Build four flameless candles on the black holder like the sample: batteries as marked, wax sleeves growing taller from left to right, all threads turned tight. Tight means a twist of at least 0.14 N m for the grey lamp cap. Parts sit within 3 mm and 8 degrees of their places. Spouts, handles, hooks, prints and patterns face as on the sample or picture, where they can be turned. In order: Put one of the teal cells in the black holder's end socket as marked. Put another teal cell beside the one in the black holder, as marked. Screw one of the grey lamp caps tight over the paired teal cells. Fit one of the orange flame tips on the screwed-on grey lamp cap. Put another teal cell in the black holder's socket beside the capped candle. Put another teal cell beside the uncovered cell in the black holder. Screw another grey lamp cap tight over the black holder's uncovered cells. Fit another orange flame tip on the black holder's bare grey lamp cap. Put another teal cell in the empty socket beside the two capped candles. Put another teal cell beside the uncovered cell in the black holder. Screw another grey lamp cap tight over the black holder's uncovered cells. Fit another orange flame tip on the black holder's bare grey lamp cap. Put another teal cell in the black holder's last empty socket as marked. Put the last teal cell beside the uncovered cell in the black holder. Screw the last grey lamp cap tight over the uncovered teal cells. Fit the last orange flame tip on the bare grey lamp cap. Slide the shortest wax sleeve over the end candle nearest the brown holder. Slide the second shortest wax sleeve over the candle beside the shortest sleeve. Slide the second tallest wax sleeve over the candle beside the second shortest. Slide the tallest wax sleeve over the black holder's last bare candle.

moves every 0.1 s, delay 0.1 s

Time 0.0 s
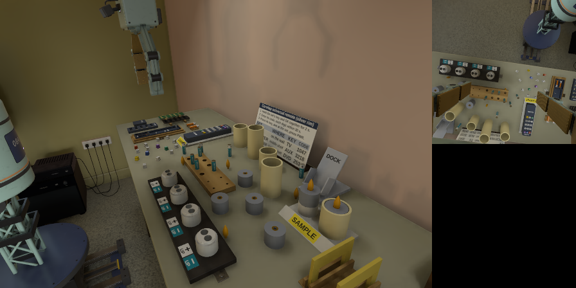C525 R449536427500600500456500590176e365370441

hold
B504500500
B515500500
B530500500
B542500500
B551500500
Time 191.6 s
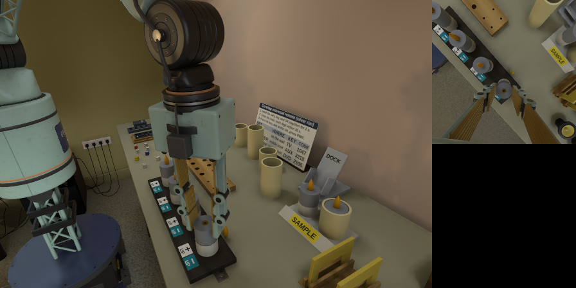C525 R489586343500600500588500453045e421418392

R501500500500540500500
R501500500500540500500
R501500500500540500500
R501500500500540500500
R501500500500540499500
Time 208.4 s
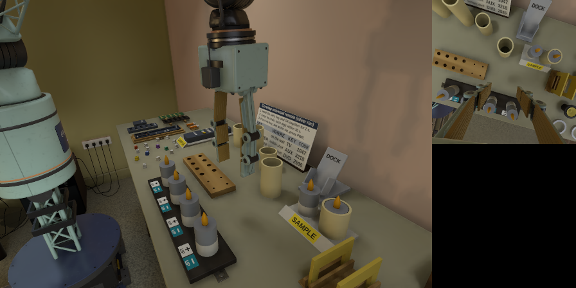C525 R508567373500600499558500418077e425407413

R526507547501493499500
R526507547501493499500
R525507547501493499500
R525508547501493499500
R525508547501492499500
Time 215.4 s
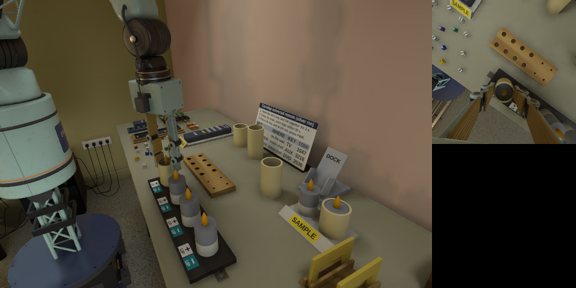C525 R458587408499600500581501441057e418393425

hold
hold
R500500500500500500513
hold
hold
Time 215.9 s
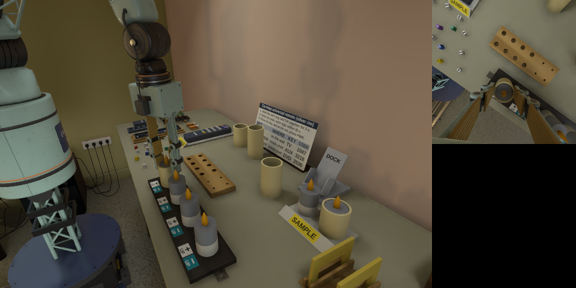C525 R458588408500600500581500441059e419394425

hold
hold
hold
R500493500
R500484501500500500506
R503471504
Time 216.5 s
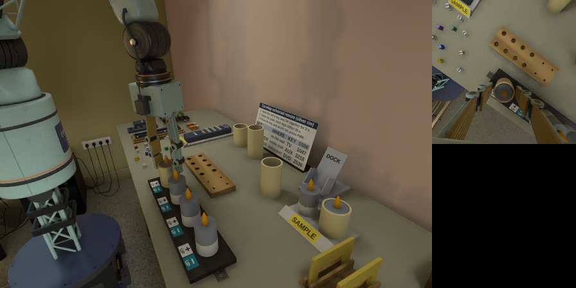C525 R458588408500600500581500441070e418393425

R509463509
R518466521
R527477532
R532490538
R534497540
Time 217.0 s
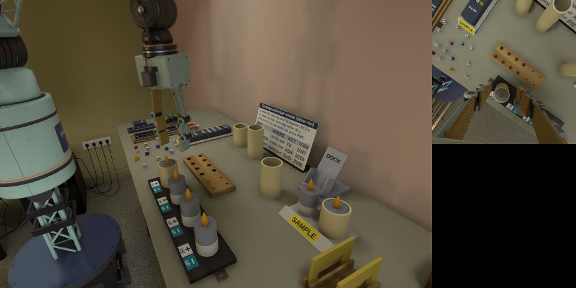C525 R466571416500600500581500441076e412384436

R535502540
R535503540
R534503540
R534504541
R535504541
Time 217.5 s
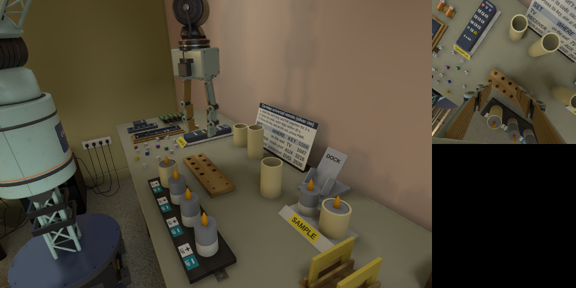C525 R485571437498600499581501441076e421389451

R535503541
R535503540
R534503539
R534504540
R534505539
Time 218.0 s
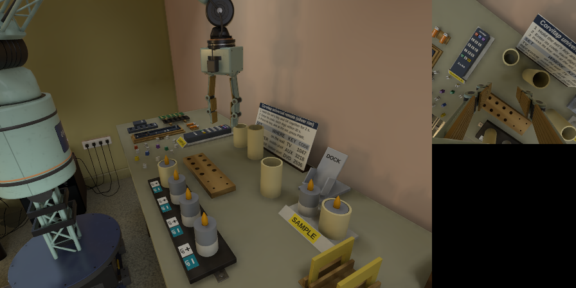C525 R503572456498600499581501441076e431397465

R529506534
R524507527
R516508518
R508508510
R502504504
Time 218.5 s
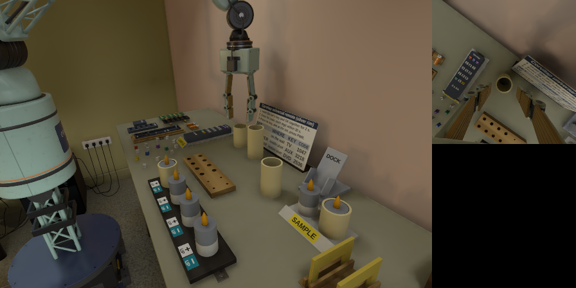C525 R519576475498600499581501441076e439406475

R501501501
R500500499
hold
hold
hold
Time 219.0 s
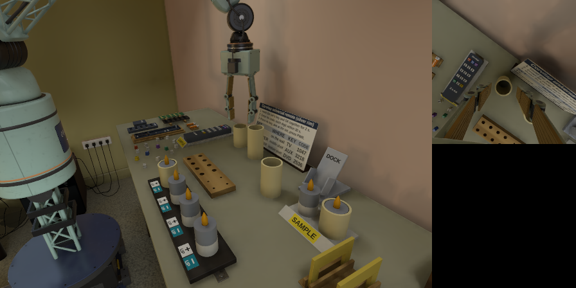C525 R520577476500600500581500441076e439407475

R500507500
R500514500
R500521500
R499523500
R500519500
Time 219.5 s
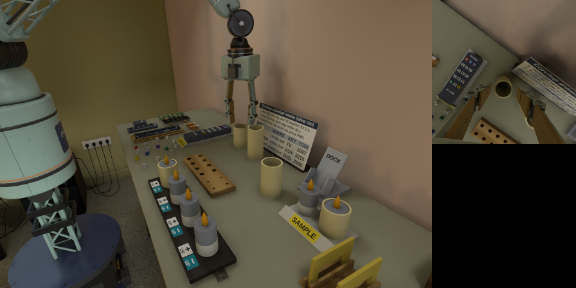C525 R520582476499600500581501441076e441410475

R500513500
hold
hold
hold
R500500500500500499479
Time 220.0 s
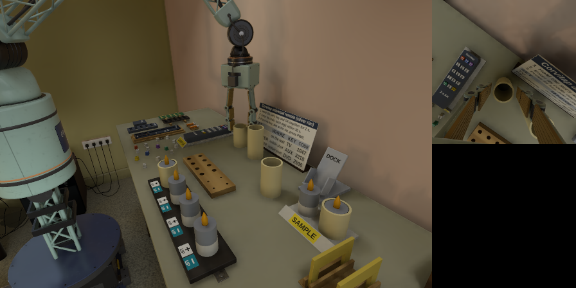C525 R520588476500600500581500441076e444413475

hold
R500500500500500500500
hold
hold
hold
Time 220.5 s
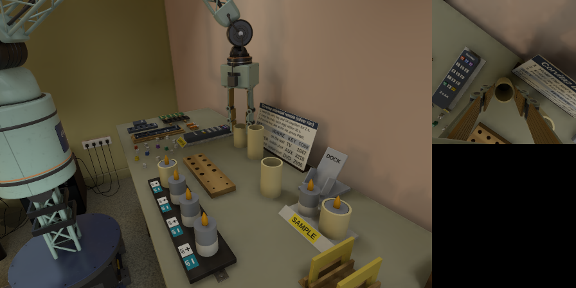C525 R520588476500600500581500441057e444413475

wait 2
R499493497
R496486492
R489480480
R482478467
R478478458
